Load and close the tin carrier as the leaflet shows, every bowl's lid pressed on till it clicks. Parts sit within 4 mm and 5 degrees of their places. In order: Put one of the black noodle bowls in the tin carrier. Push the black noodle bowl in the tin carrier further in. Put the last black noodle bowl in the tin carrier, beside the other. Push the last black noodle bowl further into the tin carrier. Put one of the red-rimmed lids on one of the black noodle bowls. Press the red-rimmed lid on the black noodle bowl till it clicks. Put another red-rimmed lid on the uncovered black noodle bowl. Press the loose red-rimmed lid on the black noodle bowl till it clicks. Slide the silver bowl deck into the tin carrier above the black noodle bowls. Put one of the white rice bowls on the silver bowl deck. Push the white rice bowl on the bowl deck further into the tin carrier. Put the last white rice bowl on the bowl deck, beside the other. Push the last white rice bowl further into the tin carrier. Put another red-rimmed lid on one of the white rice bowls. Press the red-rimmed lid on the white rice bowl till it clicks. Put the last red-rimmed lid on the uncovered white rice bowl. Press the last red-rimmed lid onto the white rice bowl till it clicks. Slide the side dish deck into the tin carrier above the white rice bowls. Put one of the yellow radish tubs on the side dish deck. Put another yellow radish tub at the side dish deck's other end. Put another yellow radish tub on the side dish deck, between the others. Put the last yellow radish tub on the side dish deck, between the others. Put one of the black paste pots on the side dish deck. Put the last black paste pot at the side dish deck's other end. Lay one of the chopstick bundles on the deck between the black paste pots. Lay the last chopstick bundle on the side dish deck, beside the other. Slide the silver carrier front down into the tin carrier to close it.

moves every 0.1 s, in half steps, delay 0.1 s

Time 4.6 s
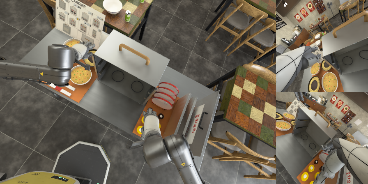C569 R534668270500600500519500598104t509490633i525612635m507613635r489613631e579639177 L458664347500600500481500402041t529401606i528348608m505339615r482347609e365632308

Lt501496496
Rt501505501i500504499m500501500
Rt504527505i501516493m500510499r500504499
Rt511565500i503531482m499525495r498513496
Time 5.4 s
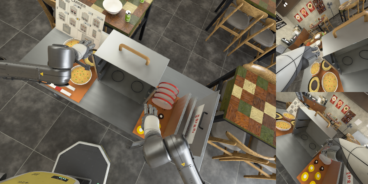C569 R534668270500600500519500598046t527591614i529650611m505658618r483647615e579639177 L458664347500600500481500402038t530396601i528348609m505335610r481344605e365632308

Ri500504496m500506494
Rt501504496r499502498
R494498500500504506500 L488504496498496496500
R490500504498510518500i500503496 L472514495494492488500
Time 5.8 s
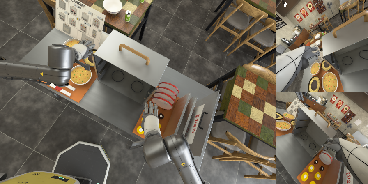C569 R534668270499600500519500598041t530603603i529654606m505666610r481657605e579639177 L458664347500600500481500402038t530396601i528348609m505335610r481344605e365632308

R484502510495516534500i500502498 L448526493490484480500
R478504516493522550500i500500499 L428538493485478472500
R474506520491530560500 L414548492481472466500
R472510523489536568500 L406554490477470462500
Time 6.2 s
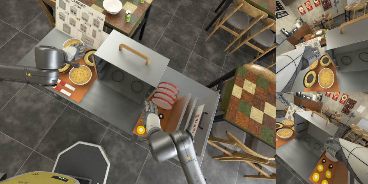C569 R530669273472596497530511595040t530604601i529655605m505666610r481657605e579639178 L447671345516598493493494400038t530396601i528348609m505335610r481344605e353639307

R472510523487538570500 L402556488475468460500e373562464
R470512521485538570500 L400558486475466458500
R470512521483540568500e506528500 L400558484475466458500
R468514519481540568500e506534498 L400560486477468460500
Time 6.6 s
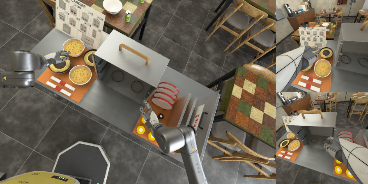C569 R522671279429571502542539582040t530604601i529655604m505666610r481657605e581645178 L429682343546588486512478403038t530396601i528348609m505335610r481344605e328651300

R466514519479542566500 L398560486477468460500
R466514519477540566500 L400560484475468460500
R464514517475540564500 L402560484475468458500
R464514517475540564500 L404562484477466458500
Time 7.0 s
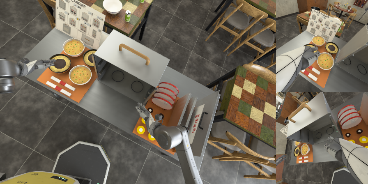C569 R514672284407532518536571561040t530604601i529655604m505666610r481657605e582653178 L410694340572568487524457413038t530396601i528348609m505335610r481344605e304661283

R462514517473540564500 L408558484479468462500
R462514515471540565500 L414554484479470464500e440490411
R462514515467538565500 L428546487483476470500
R460514515467538563500e502518510 L446534491488482478500
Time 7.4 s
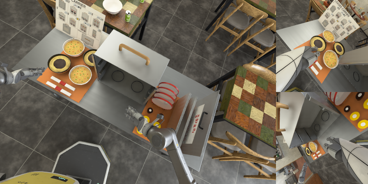C569 R507674289409495542512593536040t530604601i529655604m505666610r481657605e582661178 L392705337589544496528438427038t530396601i528348609m505335610r481344605e288663263

R460514517465536563500e504512518 L468520495492488486500
R458512517465536563500 L486508496
R458512517465534563500
R456510515463534563500
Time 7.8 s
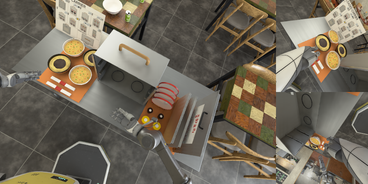C569 R499676294432472568474596513040t530604601i529655604m505666610r481657605e583665181 L387708337593536501527432432038t530396601i528348609m505335610r481344605e284661255

R456510513463532563500
R454510515461532563500
R452510515461530565500
R452508515461528565500
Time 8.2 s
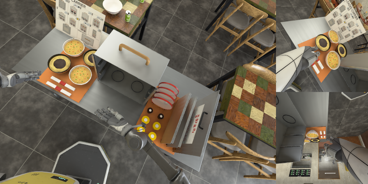C569 R491678299465469588435576500040t530604601i529655604m505666610r481657605e583665190 L387708336593537501527432432038t530396601i528348609m505335610r481344605e284661255

R452508515461526563500e493530576
R454506517461526563500e486540584
R452508517461526565500e482510598
R450506517461526565500e476452616
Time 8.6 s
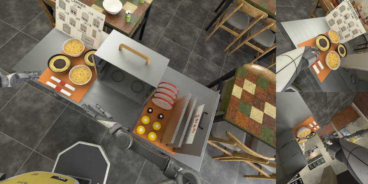C569 R483681303495487599407538500040t530604601i529655604m505666610r481657605e581670206 L387708337593537501527432432038t530396601i528348609m505335610r481344605e284661255

R450504519463524567500
R450504519463524567500
R452508519461524569500e456454611
R452506519463524567500e442372623
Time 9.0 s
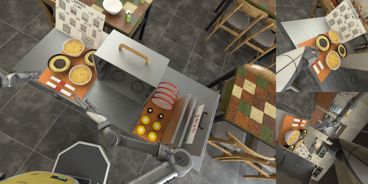C569 R473684307513516598401492514040t530604601i529655604m505666610r481657605e576668227 L387708337593537501527432432038t530396601i528348609m505335610r481344605e284661255

R452506521465524567500e444422603
R452508521463524569500e453506575
R452510519463524571500e457550565
R454510519465526569500
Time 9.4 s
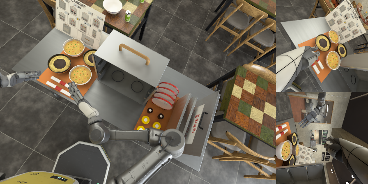C569 R464687312513547587419454537040t530604601i529655604m505666610r481657605e565656248 L386708337593537501527432432038t530396601i528348609m505335610r481344605e284661255

R452512519465526569500
R450512521467526571500e451572547
R450514519469526571500e449576541
R452514519469528571500e445582535
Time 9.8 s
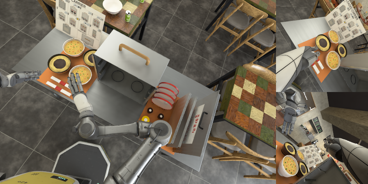C569 R453691316499570571457435563040t530604601i529655604m505666610r481657605e554668260 L387708337593537501527432432038t530396601i528348609m505335610r481344605e284661255

R452516519469528571500e443588529
R450516521471530571500e436592525
R450518519473532570500e428594521
R448518519473532568500e422596515
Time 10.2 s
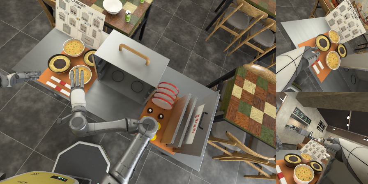C569 R441694320474578557504442581040t530604601i529655604m505666610r481657605e542684267 L387708337593537501527432432038t530396601i528348609m505335610r481344605e284661255

R448520519471534569500e414596510
R446520517471536569500e408594504
R446522515473538568500e402592496
R444522515473538566500e396588488
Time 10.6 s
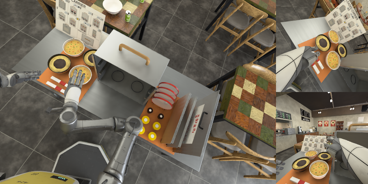C569 R429698324450571550546472584040t530604601i529655604m505666610r481657605e525703269 L386708337593537501527432432038t530396601i528348609m505335610r481344605e284661255

R444524515473540564500e388582482
R442524515473542564500e384574478
R438524513473544564500e378564474
R436524511471544563500e375552470
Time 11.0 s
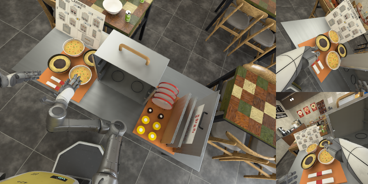C569 R416702327436554554572516568040t530604601i529655604m505666610r481657605e502719266 L386708337593537501527432432038t530396601i528348609m505335610r481344605e284661255

R438524509471544559500e392528480
R442522509473542552500e424498499
R452518507477536542500e450482511
R464512505483528532500e452494499
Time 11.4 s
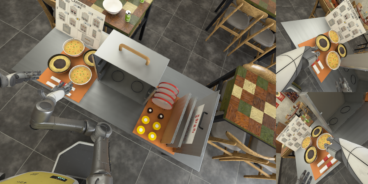C569 R402707330435540565573557538040t530604601i529655604m505666610r481657605e481726263 L386708337593537501527432432038t530396601i528348609m505335610r481344605e284661255

R480506500490516520500e456508487
R492500498496506508500
hold
hold
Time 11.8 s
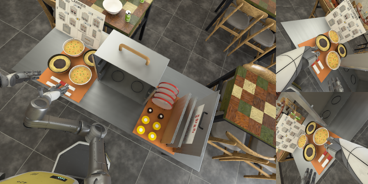C569 R398708331437537569569568526040t530604601i529655604m505666610r481657605e473726261 L386708337593537501527432432038t530396601i528348609m505335610r481344605e284661255

hold
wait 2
R502496494 L502496494
R504496494
hold
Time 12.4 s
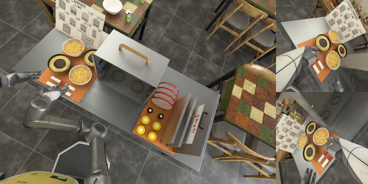C569 R399708331437537568569568527040t530604601i529655604m505666610r481657605e473726261 L386708336593537501527432432038t530396601i528348609m505335610r481344605e284661255

hold
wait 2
B501504496
B501511491
B502518484
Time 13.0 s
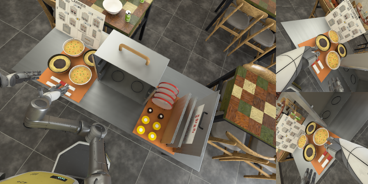C569 R399708331437537569569568526040t530604601i529655604m505666610r481657605e473726261 L387708336593537500527432431038t530396601i528348609m505335610r481344605e284660256

B503525478
B505532472
B506539466
B507544460
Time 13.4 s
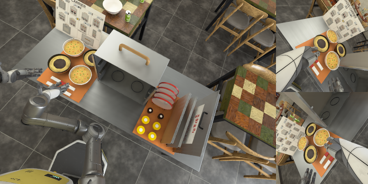C569 R399708335442537572570568522040t530604601i529655604m505666610r481657605e468726262 L387708342593537495523432430038t530396601i528348609m505335610r481344605e279660267

B508549456
B509554452
L502498498 B510558449
B511562445
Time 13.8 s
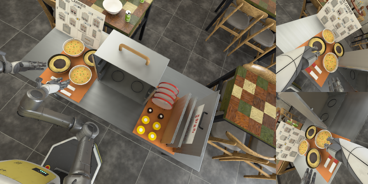C569 R399708345451537579572568513040t530604601i529655604m505666610r481657605e459726263 L388708352592537483514432428038t530396601i528348609m505335610r481344605e272660292

B511564444
B512565443
B512565442
B512565442
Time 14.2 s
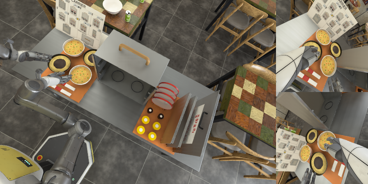C569 R401708357464537586574568502040t530604601i529655604m505666610r481657605e447726267 L391708367588537469502432426038t530396601i528348609m505335610r481344605e268661326

B511564443
B511562444
B510559447
B509556450
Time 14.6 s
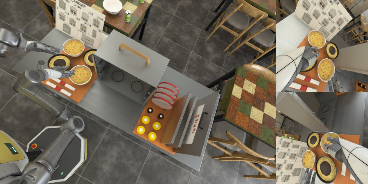C569 R406708369479537590573568489040t530604601i529655604m505666610r481657605e436726272 L398708380581537455490432427038t530396601i528348609m505335610r481344605e269661360

B509552454
B508547458
B507541463
B505535469
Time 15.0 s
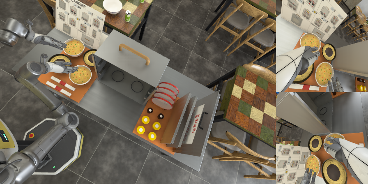C569 R411708378491537592571568480040t530604601i529655604m505666610r481657605e428726278 L404708390575537444480432429038t530396601i528348609m505335610r481344605e274661387

B504528475
B503522481
B502514488
B501507494
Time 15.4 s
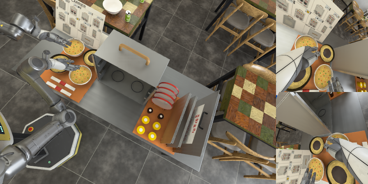C569 R414708383498537593569568474040t530604601i529655604m505666610r481657605e424726282 L409708395570537439475432431038t530396601i528348609m505335610r481344605e278661403

hold
hold
hold
R498498500
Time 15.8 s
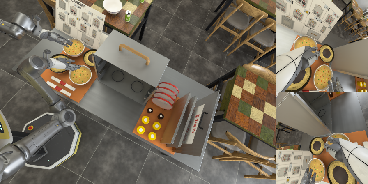C569 R415708383499537593569568474040t530604601i529655604m505666610r481657605e423726282 L409708396569537438474432431038t530396601i528348609m505335610r481344605e279661405

hold
hold
hold
R516502504 L516502504
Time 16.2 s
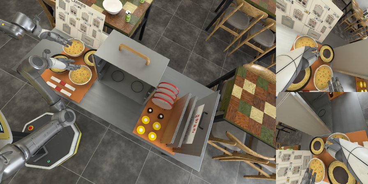C569 R415708384499537593569568474040t530604601i529655604m505666610r481657605e423726282 L409708396569537438474432431038t530396601i528348609m505335610r481344605e279661405

R536510513e522490496 L536508511
R558518525500502500500e536484493 L560516523500502500500
R577522531e542480491 L575520531
R585522532500502500500e540478493 L585522534
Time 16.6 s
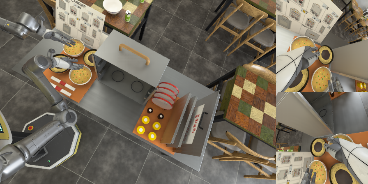C569 R421710387500537593569568473040t530604601i529655604m505666610r481657605e427724282 L416710399569537438474432431038t530396601i528348609m505335610r481344605e285666407

R585520532502502500500e534480495 L585522534502500500500
R583520533e528480499 L583520535
R579520533500502500500e524478504 L579520533502500500500
R564516523e518480504 L562516527502500500500
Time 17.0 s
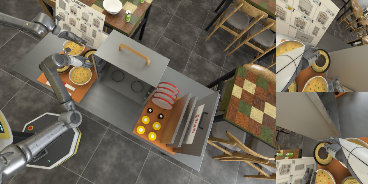C569 R438715395501537593568568473040t530604601i529655604m505666610r481657605e434720280 L433715407568537436473432432038t530396601i528348609m505335610r481344605e302676410

R544512515e510486504 L544512517
R522504506e504492504 L524502510
R508500500e502496504 L508498502
R502498498 L500498500
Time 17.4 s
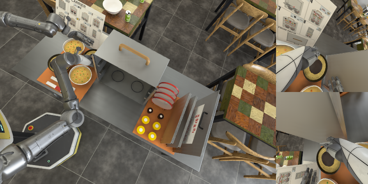C569 R449718400501537593568568472040t530604601i529655604m505666610r481657605e437717281 L444718411567537436472432432038t530396601i528348609m505335610r481344605e313680410

L500498498500500500500
hold
hold
R496510498502504500500 L500510496500502500500
